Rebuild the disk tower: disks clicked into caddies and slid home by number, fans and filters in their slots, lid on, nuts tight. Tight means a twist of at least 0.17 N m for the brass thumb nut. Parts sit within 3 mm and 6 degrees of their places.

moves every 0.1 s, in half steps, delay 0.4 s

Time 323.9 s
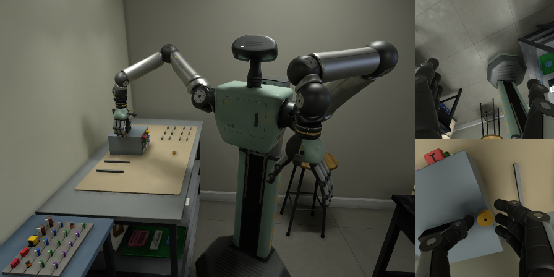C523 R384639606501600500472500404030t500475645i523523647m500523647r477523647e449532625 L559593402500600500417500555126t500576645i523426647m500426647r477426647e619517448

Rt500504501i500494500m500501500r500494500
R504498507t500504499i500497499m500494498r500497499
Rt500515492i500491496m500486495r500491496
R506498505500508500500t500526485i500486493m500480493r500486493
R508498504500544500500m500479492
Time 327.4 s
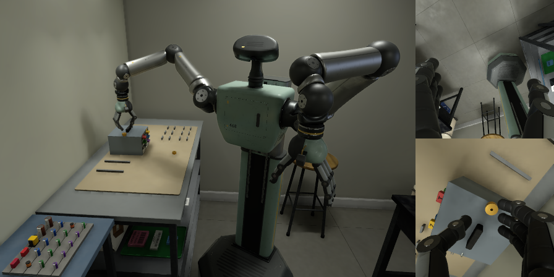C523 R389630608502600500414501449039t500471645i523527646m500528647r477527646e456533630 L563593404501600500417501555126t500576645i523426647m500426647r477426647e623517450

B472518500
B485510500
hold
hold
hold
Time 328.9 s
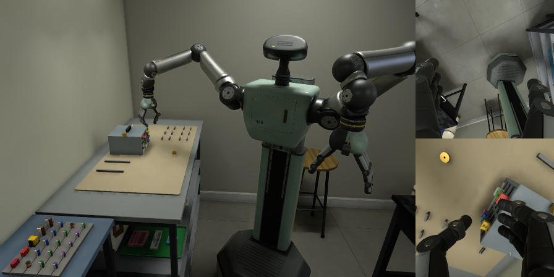C523 R418629621501600500414500449039t500471645i523527646m500528647r477527646e486533642 L592593416500600500417500555126t500576645i523426647m500426647r477426647e652517462

R574566481500442500500
R581574479500436500500
R581576479500432500500
R581576479500432500500
R578572480500438500500
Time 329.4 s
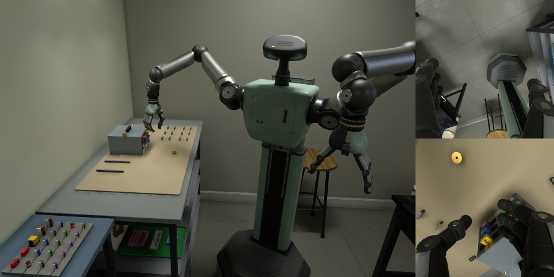C523 R427638618501600500431501427039t500471645i523527646m500528647r477528646e489533645 L592593416500600500417500555126t500576645i523426647m500426647r477426647e652517462

R566558484498448501500
R547542490497462499500
R525522494499480498500
hold
hold
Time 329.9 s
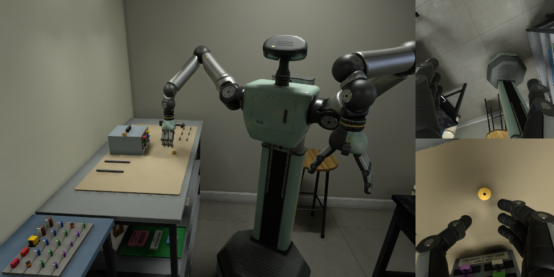C523 R449658613501600500486500401039t500471645i523527646m500528647r477528646e491535648 L592593416500600500417500555126t500576645i523426647m500426647r477426647e652517462

hold
R503510501
R503524501501500502500
R501530502
R501528502
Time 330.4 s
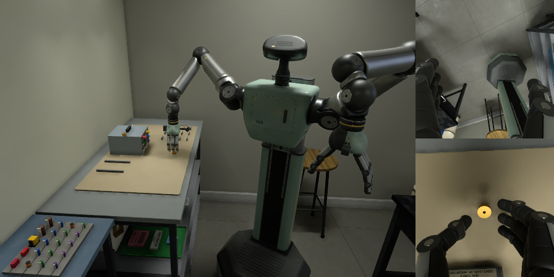C523 R453663611501600500499500400039t500471645i523527646m500528647r477528646e490537648 L592593416500600500417500555126t500576645i523426647m500426647r477426647e652517462

R501518502
hold
hold
hold
Rt500503500i500497500m500496500r500497500
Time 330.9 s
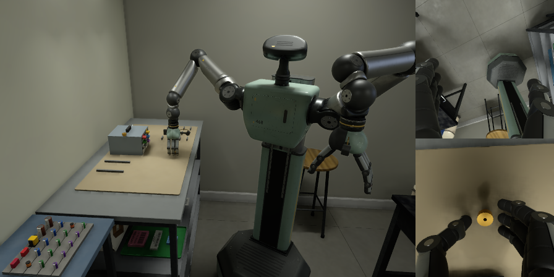C523 R453669612501600500499500400039t500471645i523527646m500528647r477528646e487540648 L592593416500600500417500555126t500576645i523426647m500426647r477426647e652517462

Rt500507500i500493500m500493500r500493500
R503498501t500510500i500490500m500490500r500490500
Rm500496500
Rt500503499i500499499m500497499r500499499
Rt500501500i500499500m500498500r500499500
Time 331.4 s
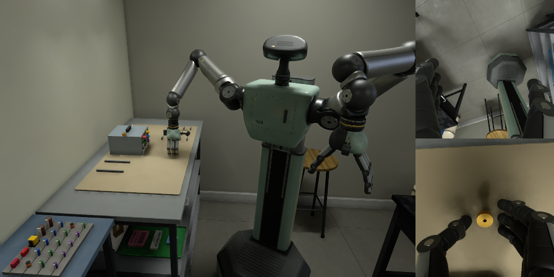C523 R453669611501600500499500400036t500472645i523526646m500526647r477526646e486540648 L592593416500600500417500555126t500576645i523426647m500426647r477426647e652517462

Rt500499500i500497500m500499500r500497500
Rt500502499i500499500r500499500
Rt500507498i500498499m500497499r500498499
Rt500511497i500497499m500495498r500497499
R499484503500496500500m500494498
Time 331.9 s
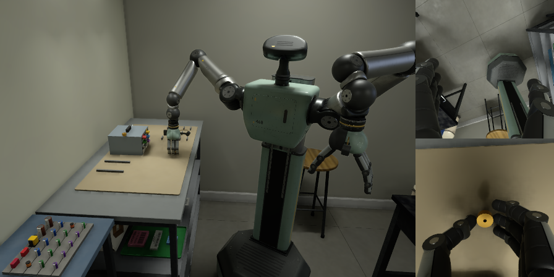C523 R453669612501600500499500400023t500479645i523519646m500520647r477519646e486540648 L592593416500600500417500555126t500576645i523426647m500426647r477426647e652517462

R493460504500490500500i500497499m500492497r500497499
R474440517500468500500i500497499m500490497r500497499
R444430534500434500500m500489497
R423424543500412500500i500498500r500498500
R416424547500406500500
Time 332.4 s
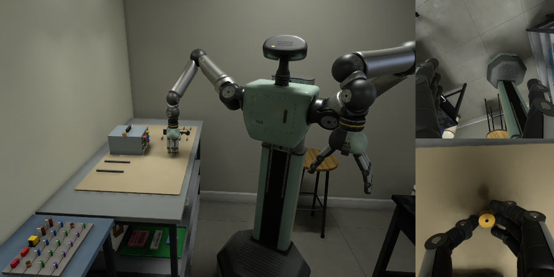C523 R452667612501600500501500400020t500483644i523515645m500521647r477515645e487540648 L592593416500600500417500555126t500576645i523426647m500426647r477426647e652517462

R414422548500404500500
R416422547500404500500
R414422548500402500500
R416428547501402502500
R414436548501402502500
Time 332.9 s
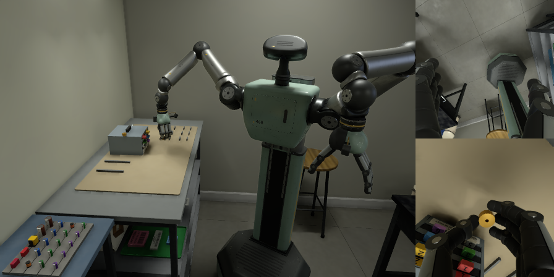C523 R434648621501600500564499423020t500484644i523513645m500521647r477513645e491529643 L592593416500600500417500555126t500576645i523426647m500426647r477426647e652517462

R411450551501402502500
R407474552500402500500
R404498555501404502500
R415516549501416502500
R433518540501434502500
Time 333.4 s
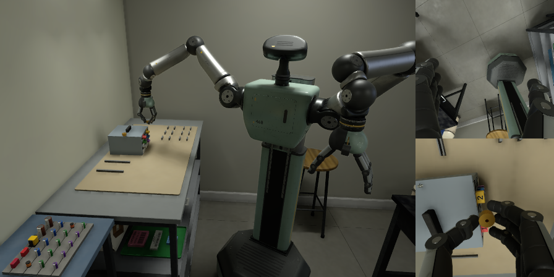C523 R410629634501600499600499504020t500484644i523512645m500521647r477512645e483522629 L592593416500600500417500555126t500576645i523426647m500426647r477426647e652517462

R460512525501456502500m500488496
R487504510
hold
R504496501
R503498501501500502500
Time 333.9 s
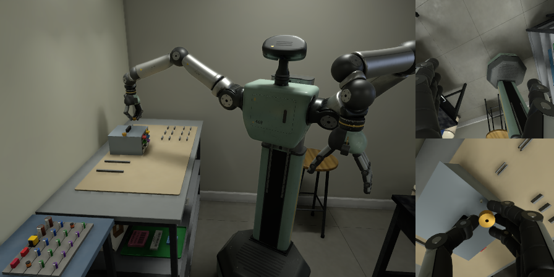C523 R387631646502600500569499572020t500484644i523512645m500521647r477512645e464535617 L592593416500600500417500555126t500576645i523426647m500426647r477426647e652517462

hold
hold
hold
hold
R504494499
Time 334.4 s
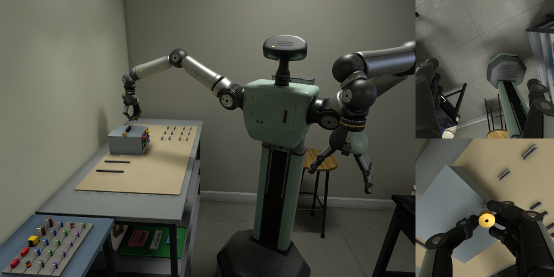C523 R386631647501600500566499575020t500483644i523512645m500521647r477512645e462537617 L592593416500600500417500555126t500576645i523426647m500426647r477426647e652517462

hold
hold
hold
R497512499
R495526497
R497526499
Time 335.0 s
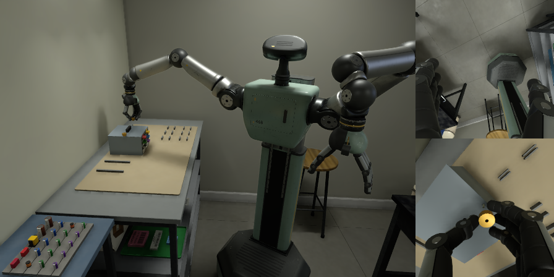C523 R386631647501600500566499575020t500483644i523512645m500521647r477512645e462537617 L592593416500600500417500555126t500576645i523426647m500426647r477426647e652517462

R500516500
R503510501
R504506501
R503504501
R502504499
